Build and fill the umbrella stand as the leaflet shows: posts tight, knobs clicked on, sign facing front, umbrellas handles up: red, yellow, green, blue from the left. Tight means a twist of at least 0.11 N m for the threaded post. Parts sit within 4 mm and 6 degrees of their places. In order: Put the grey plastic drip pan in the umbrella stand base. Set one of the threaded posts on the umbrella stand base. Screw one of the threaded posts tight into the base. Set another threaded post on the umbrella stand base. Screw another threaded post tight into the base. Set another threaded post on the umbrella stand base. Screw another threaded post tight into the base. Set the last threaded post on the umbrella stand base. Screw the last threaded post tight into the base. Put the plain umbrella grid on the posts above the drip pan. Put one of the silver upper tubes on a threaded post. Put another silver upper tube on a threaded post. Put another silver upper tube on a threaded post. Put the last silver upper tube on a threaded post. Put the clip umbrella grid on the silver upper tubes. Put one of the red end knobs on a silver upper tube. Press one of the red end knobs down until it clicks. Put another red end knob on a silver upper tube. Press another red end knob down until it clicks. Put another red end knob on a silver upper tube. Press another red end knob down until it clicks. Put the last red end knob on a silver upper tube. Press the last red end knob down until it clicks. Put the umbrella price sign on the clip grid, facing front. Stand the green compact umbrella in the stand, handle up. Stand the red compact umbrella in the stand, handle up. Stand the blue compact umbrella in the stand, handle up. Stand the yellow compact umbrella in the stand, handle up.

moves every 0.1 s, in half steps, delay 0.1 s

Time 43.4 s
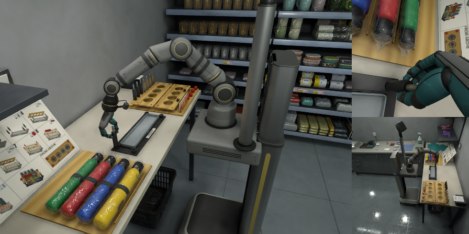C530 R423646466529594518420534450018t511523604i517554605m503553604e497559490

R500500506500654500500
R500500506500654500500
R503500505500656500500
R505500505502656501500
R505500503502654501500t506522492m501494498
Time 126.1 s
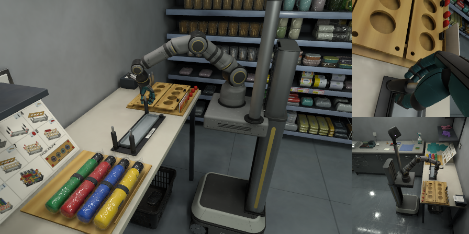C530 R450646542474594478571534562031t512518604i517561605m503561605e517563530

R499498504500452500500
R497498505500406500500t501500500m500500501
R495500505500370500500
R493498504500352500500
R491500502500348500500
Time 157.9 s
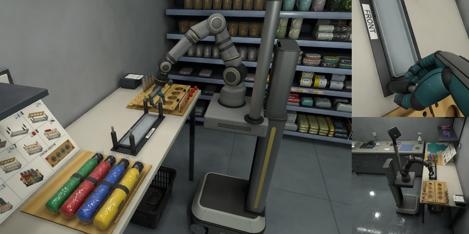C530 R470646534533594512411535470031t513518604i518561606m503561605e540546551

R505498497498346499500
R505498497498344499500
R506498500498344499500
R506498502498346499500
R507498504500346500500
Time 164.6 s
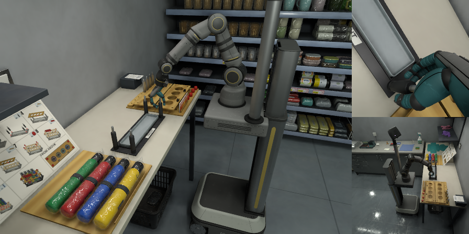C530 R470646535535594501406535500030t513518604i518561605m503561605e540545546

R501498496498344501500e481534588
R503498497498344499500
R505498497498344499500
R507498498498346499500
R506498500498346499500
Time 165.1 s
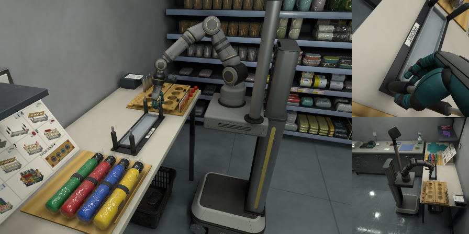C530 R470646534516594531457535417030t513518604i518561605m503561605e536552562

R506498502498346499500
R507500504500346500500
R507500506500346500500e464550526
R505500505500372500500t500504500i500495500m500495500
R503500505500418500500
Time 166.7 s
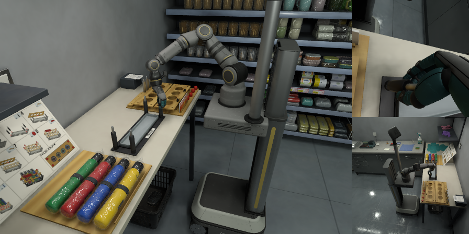C530 R470646535485594531541534416018t513522604i517554605m504552604e528563572

R492500500500654500500t502521493
R494500500499654502500t503523492i499487495m500495498
R493500502499654502500
R495500503499654502500
R495500505500656500500t506522492
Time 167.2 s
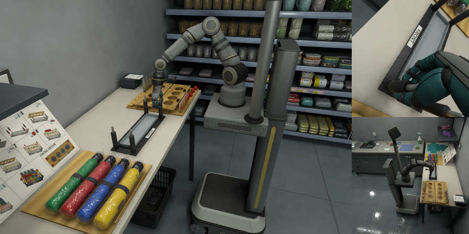C530 R470646535520594528446534424018t510522604i518553605m503552604e536553563

R497498505500656500500t506523492
R498498506500654500500
R501498504499654502500t507525491i499487495m501494498
R501498504499654502500
R503500503500654500500
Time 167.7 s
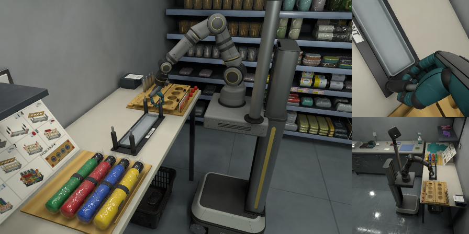C530 R470646536534594495407535513018t510523604i519553605m503553604e540546547

R504500501500654500500e489502464
R504500501502654501500
R504500499502654499500t508523492i498485495m501491497
R504500499501656498500
R507500498500656500500
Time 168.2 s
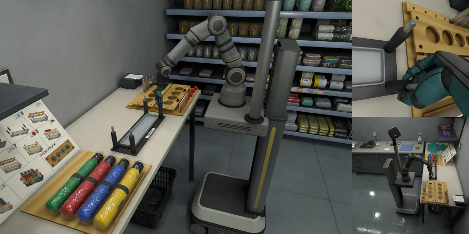C530 R470646536511594468468534588018t510524604i519554605m503554605e538546539

R507500496500656500500
R508502494501654498500t511521492
R506500493499630498500
R503500495499584498500t517518494i498487495m500490496
Rt518516495i497488496m500490496
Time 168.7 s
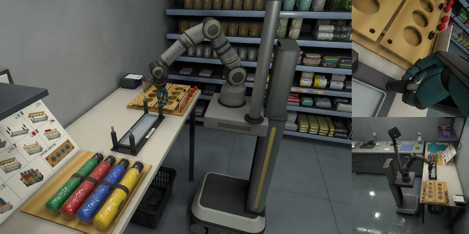C530 R471646536478594474558534574015t504527603i520553605m504555605e532549536

hold
R499500498t518514496m500492497
Rt517513496i498488496m500495498
Rt510510498i499491497m500497499
Rt504503500i499497499m501499500
Rt500499500i499500500m500501500
Rt501498500i499501500m500502500
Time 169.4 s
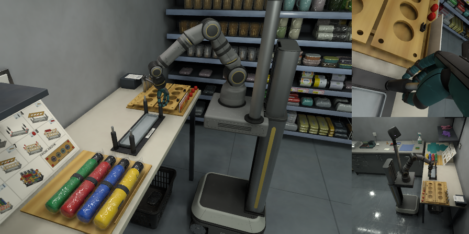C530 R471646535475594477566534567014t504527603i519555606m503552604e531550535

Rt501497500i500501500m500503500
Rt501497500i500502500m500503500
Rt502494500i500505499m500506500
Rt505492501i499507499m501509500
Rt506494502
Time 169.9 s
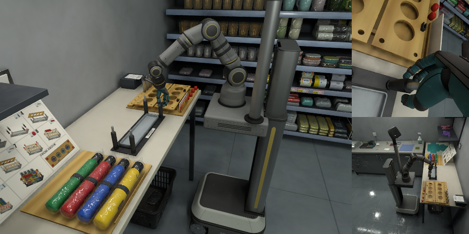C530 R471646535476594476566534567022t504523603i519559606m502556605e531550535

Rt506496501i499502500m501503500
R499494502t504498501m500500501
R499472502
R498446506t502502500i500498500m500498500
R495426528502494499500t501503500i500499500m500499500
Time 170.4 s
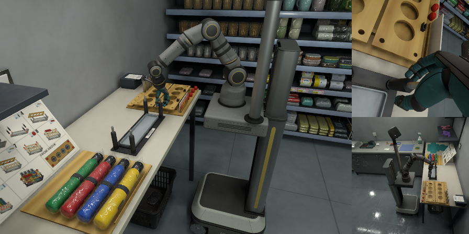C530 R470645535476594476566534567034t511516604i518563605m503562605e532549535

R488422559507488496500t502511498i500494499m500497499
R481444596513480491500t501500500i500499500m500499500
R472472627515476490500t501508498i500495499m500497499
R469494647518472488500t500497501i500500501m500500501
R467504655520470489500t500503500i500498500m500499500
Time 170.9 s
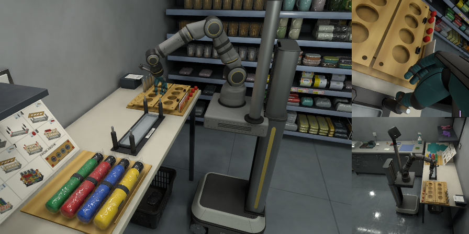C530 R468633548481596479561528574025t513522604i518559605m503560605e534548538

R468508657520470489500t499495501i500501501m500500501e461530537
R468510657522470489500e460534541
R468512657522470489500
R469514655522470489500
R470524645520470489500
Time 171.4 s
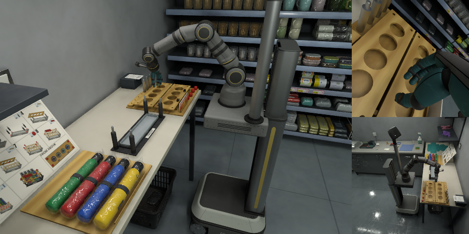C530 R462634579493599489546513588027t513519604i518559605m503559606e526554545

R474536630517474490500
R481550594512480493500
R488558559
R495546528504494499500
hold
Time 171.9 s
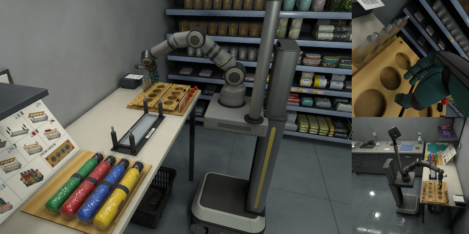C530 R457642603501600499531501595028t513519604i518559606m503559606e518563552

R499510504
hold
hold
hold
R498520501
R498542501501500502500
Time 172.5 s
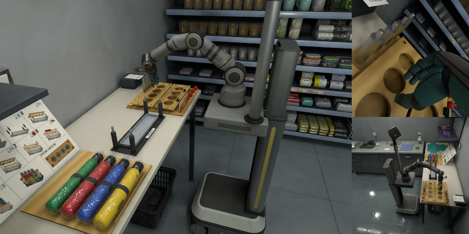C530 R457645605501600500530500595028t513519604i518559606m503559606e517565553

R498558501
R498562501
R499560502
R500556500500502500500
R500540500
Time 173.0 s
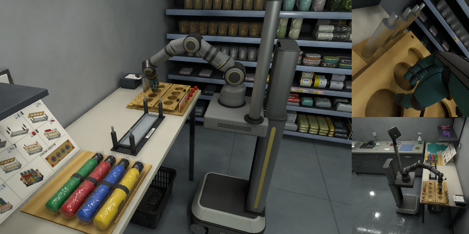C530 R456656605500600500530500595028t513519604i518559606m503559606e514569553

hold
hold
Rt500503501i500497500m500496500
Rt500505501i500494500m500494500
Rt500505500m500494500
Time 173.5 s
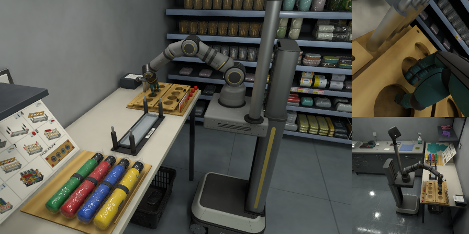C530 R456661605500600500531500595027t513519604i518559606m503559606e512572553

Rt500507500i500494500m500494500
Rt500507500i500494500m500494500
Rt500506500i500494500m500494500
Rt500506499i500494499m500498499
Rt500502499i500497499m500498499
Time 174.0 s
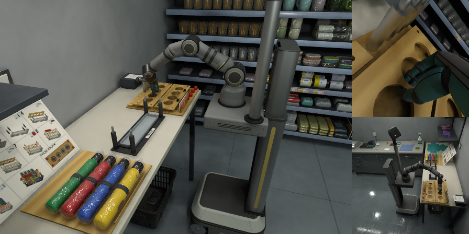C530 R456661605500600500531500595009t513528605i518550606m503550606e512572553

Rt500507498i499496499m500497499
Rt501511497i499494498m500495498
Rt501513496i499493497
Ri500493497
Ri500492497m501495498
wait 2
R499466502
R499434502
R502402501
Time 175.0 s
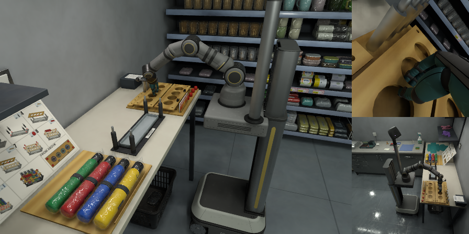C530 R456660605500600500531500595007t513529605i518548605m504549606e512572553

R502388501
R502380501
R502380494
R500394469e532458488
R501414436e529462477
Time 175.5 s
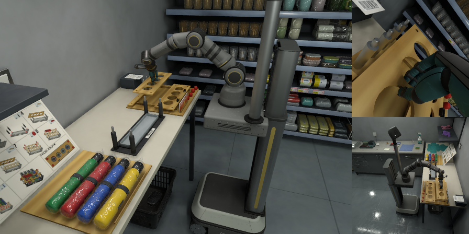C530 R456638605499600500531500595007t513529605i518548605m504549606e519562551

R499446402e524468465
R498472382501500498500e518476457
R498488369e512484456
R499496365
R499500363
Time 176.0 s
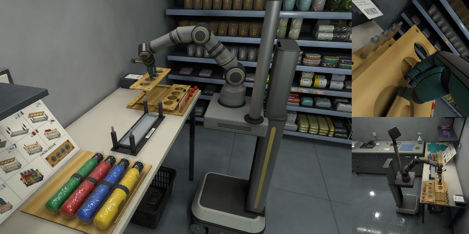C530 R456627586500600501531499595007t513529605i518548605m504549606e523556545

R499500363501500498500
R500500361
R497500363
R497498363501502498500
R499498363
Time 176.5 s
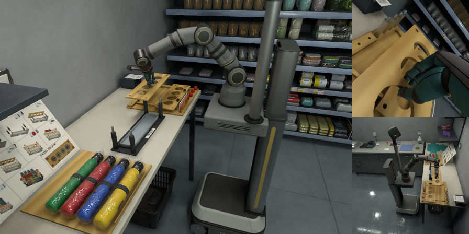C530 R455627558501600501531498595007t513529605i518548605m504549606e524555535

R499498363
R499500363
R499500363
R499500365t502513496
R499500371501500498500
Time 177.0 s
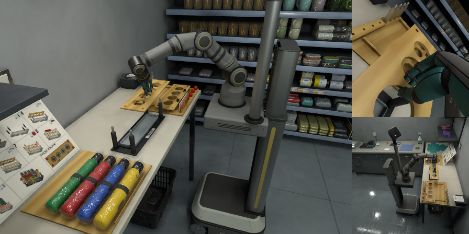C530 R455627530501600502532498595007t513529605i518548605m504549606e521560525

R499500386
R502500422
R501500459
R502498486
hold
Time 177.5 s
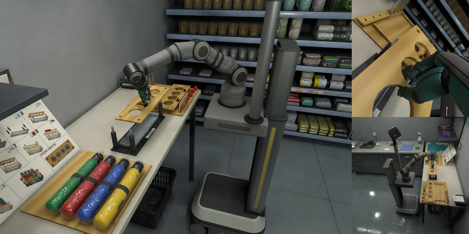C530 R455628509502600503532497595006t513529605i518548605m504549606e517568516

hold
hold
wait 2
R499496504
hold
hold
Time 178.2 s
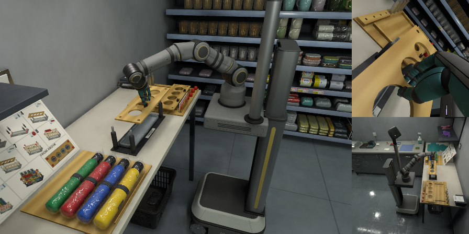C530 R455628508502600503532497595006t513529605i518548605m504549606e517568516

R501498504
hold
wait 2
B502504500
B507514500
B513525500
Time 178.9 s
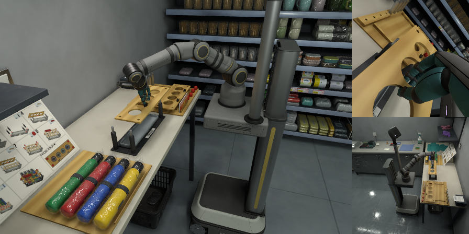C530 R454627508502600502532497595006t513529605i518548605m504549606e517568516

B514528501
B510520501
hold
hold
hold
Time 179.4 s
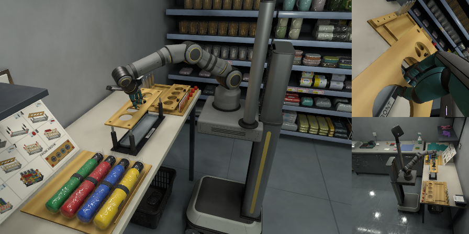C530 R446628500502600503531497595006t513529605i518548605m504549606e509568507

hold
hold
hold
hold
R501504502
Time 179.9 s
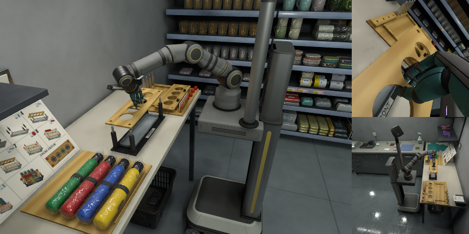C530 R446628500502600503532497595006t513529605i518548605m504549606e509568508

R501512502499500502500
R503518505
R503522505
R503520505498500501500
R503518505498500501500
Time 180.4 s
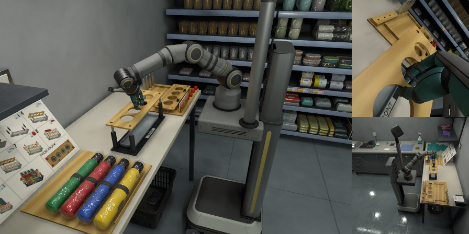C530 R447631500501600502532497595006t513529605i518548605m504549606e509568508

R501514504
R501512502
R501512502
R501510502
R501510502
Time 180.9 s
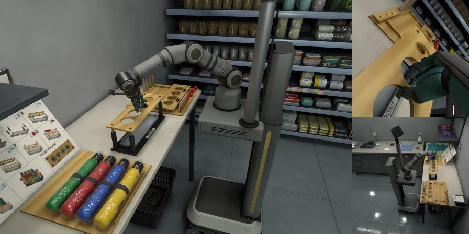C530 R447634501501600502532498595006t513529605i518548605m504549606e509568508

R499508502
hold
hold
hold
R501506502
R501516502
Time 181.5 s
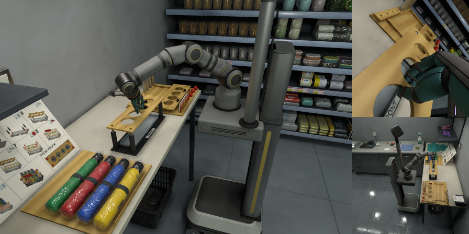C530 R447636501501600502532498595006t513530605i518548605m504549606e509569508

R501524502
R501526502
R501526502
R501522502
R500514500
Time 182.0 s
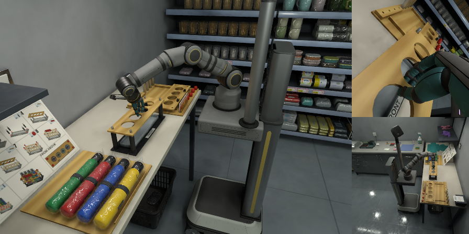C530 R447640501501600502532498595006t513530605i518548605m504549606e508570507

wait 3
R501500502t501509497i499494498m500496498
Rt500503499i500498499m500499499
Rt500499500i500501500m500501500
Rt500499500i500501500m500501500
Rt500498500i500502500m500502500
R499500502t500498500i500502500m500503500
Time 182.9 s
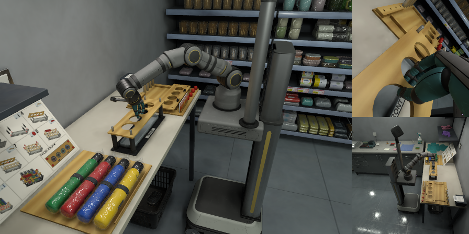C530 R447642501501600501532498595010t513528605i518550606m504550606e508570507

Rt500495500i500505500m500506500
Rt500491500i500509500m500509500
Rt500493500
Ri499505500
hold
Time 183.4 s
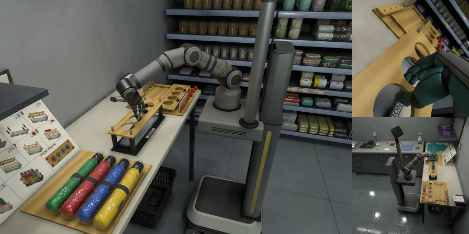C530 R447642501501600502532498595027t513520605i518559606m504559606e507571507

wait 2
Rt499500500
R501494502
R501470502
R500444508500498500500t500499500i500501500
R497430534500488500500t500496500i500504500m500503500
R496432569500474500500
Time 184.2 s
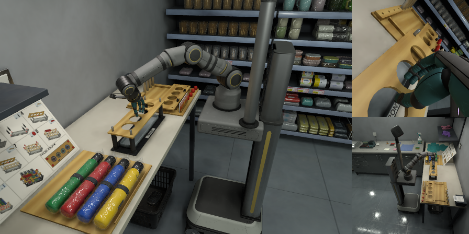C530 R447637501501600501531498595029t512519605i518560606m504560606e508569508

R492452608500460500500
R491474636500448500500
R490488655500442500500
R490496661500438500500
R490498663500436500500
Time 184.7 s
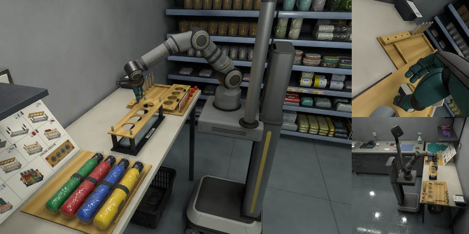C530 R445630524500600501500499600035t512515605i518564606m504563606e517556517

R489498665500436500500
R489498665500436500500
R491498667500436500500
R491498665500436500500
R489498667500436500500
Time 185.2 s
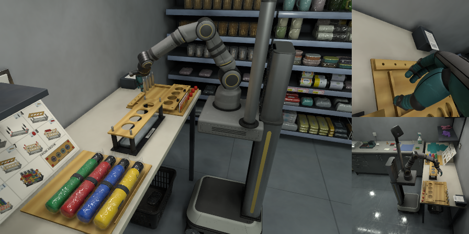C530 R442630558501600500456500590036t512515605i518564606m504563606e526548530

R489498667499436502500
R486498668499436502500
R486498668501436502500e507530622
R486498668501436502500
R487502664499438502500
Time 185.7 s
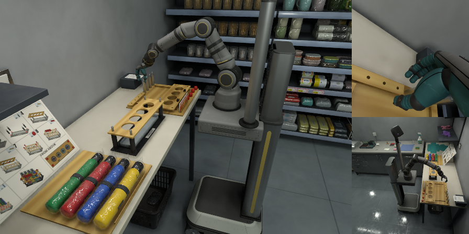C530 R440630590502600500421501562036t512515605i518564606m504563606e527550546

R490506655499444504500
R492520622497456505500
R496532584497470505500
R498530545
hold
